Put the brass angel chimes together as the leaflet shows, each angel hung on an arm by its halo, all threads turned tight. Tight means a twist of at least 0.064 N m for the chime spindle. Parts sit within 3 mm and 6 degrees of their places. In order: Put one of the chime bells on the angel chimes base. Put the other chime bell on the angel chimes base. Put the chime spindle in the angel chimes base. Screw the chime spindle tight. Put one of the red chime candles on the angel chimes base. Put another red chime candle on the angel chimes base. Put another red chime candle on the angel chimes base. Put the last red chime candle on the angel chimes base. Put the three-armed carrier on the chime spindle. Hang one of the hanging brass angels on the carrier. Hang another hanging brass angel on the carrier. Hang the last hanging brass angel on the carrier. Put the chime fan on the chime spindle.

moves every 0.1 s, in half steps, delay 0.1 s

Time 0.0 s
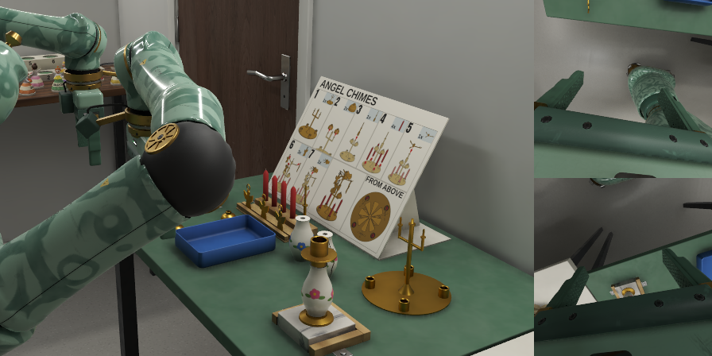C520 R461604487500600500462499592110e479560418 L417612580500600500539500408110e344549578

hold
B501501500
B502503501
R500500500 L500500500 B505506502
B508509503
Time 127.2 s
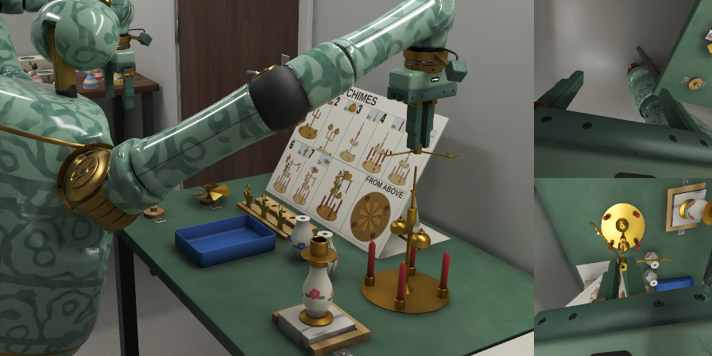C520 R562592535500600500417500444013e504563502 L413612679500600500554500416110e342549665

R498510501
R498510501
R500510500
R499510498
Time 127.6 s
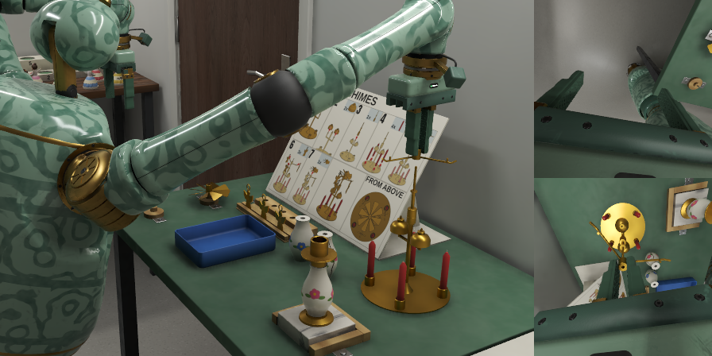C520 R563595535500600500417500444013e504565501 L413612679500600500554500416110e342549665

R499510498
R497510499
R498510501
R500510500
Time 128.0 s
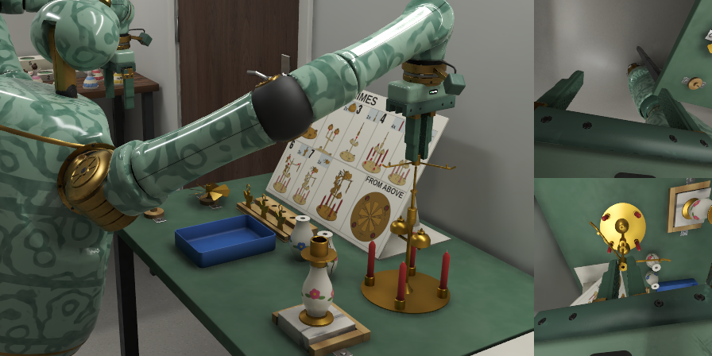C520 R562597535500600500417500444013e505566499 L413612679500600500554500416110e342549665

R500510500
R498510501
R498510501
R498508501
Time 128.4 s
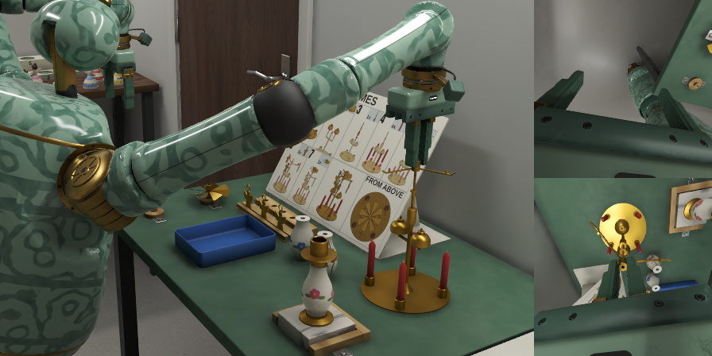C520 R563600535500600500417500444013e505568498 L413612679500600500554500416110e342549665

R498508501
R498510501
R498512501
R499510498
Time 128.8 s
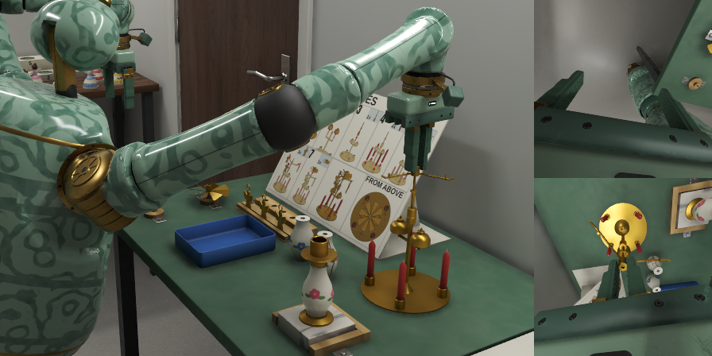C520 R562602535500600500417500444013e506569497 L413612679500600500554500416110e342549665

R500510500
R498510501
R498510501
R498510501
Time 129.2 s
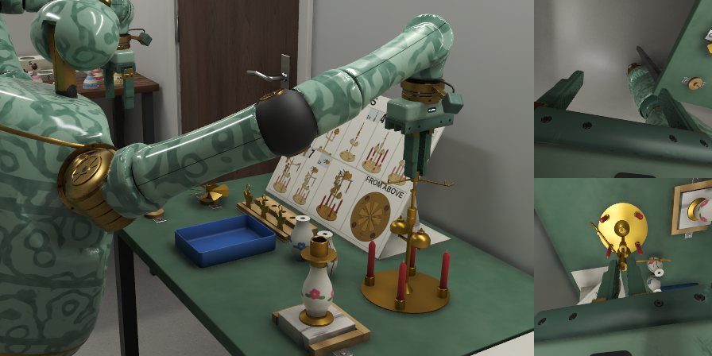C520 R562604535500600500417500444013e506570496 L413612679500600500554500416110e342549665

R498510501
R498510501
R500510500
R500510500
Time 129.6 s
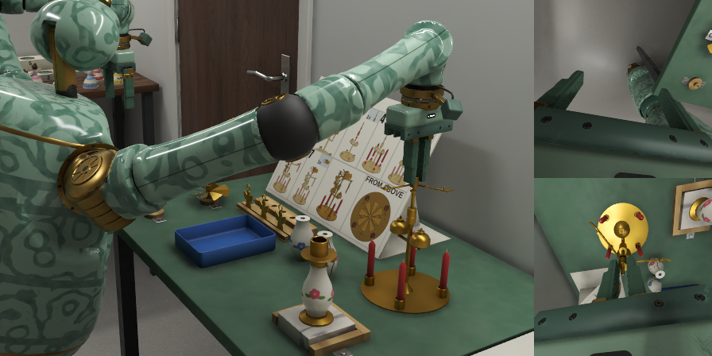C520 R563607535500600500417500444013e506572495 L413612679500600500554500416110e342549665

R497508499
R497508499
R500508500
hold
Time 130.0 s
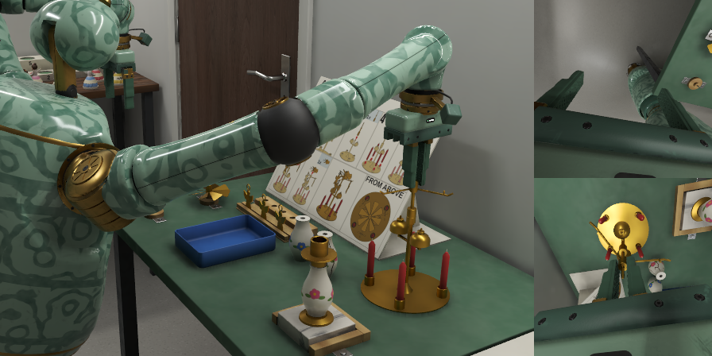C520 R562608535501600500417500444013e507572494 L413612679500600500554500416110e342549665

R500498500
hold
hold
hold
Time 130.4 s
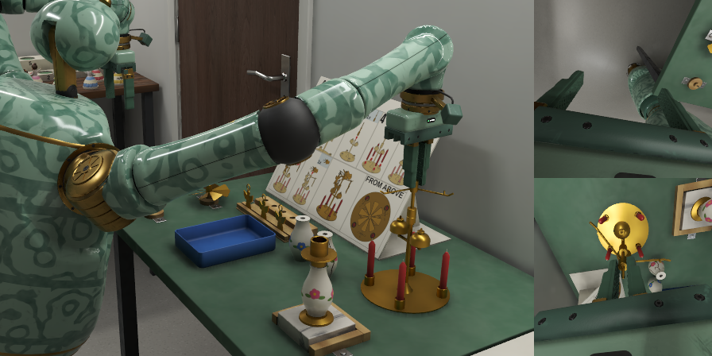C520 R563608535500600500417500444013e507572494 L413612679500600500554500416110e342549665

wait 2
R497500499500500500510
hold
R500498500
hold
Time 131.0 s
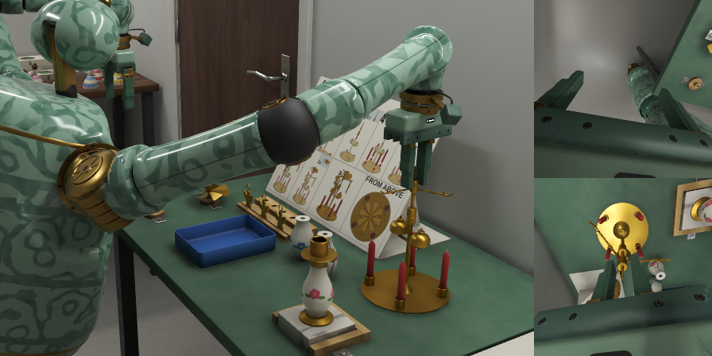C520 R562608535500600500417500444023e507572494 L413612679500600500554500416110e342549665

R500492500
R497480499
R497462499
R500444500
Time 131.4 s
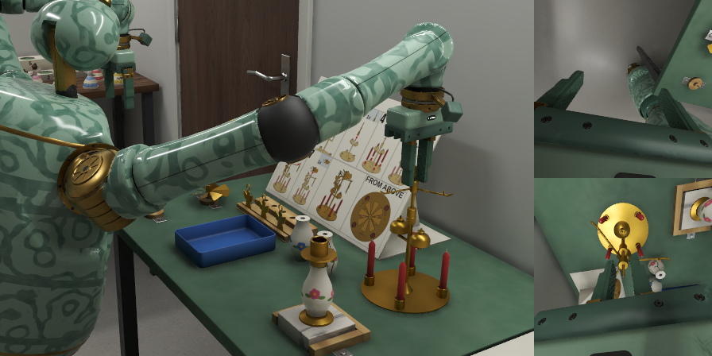C520 R562605535500600500417500444023e506570496 L413612679500600500554500416110e342549665

R486450514500504500500
R463472539497512499500
R445498559494518496493
R436518568494522496500
